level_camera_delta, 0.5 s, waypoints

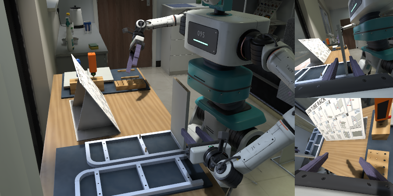R -87 504 1455, -19 75 -64, -31 57 76, 128. L 159 540 850, -26 9 96, 97 2 26, 45. Base. Camera 675, 0 43 90, 100 0 0

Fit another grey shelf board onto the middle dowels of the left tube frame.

R475472626490565470500 L500499500 B500500500
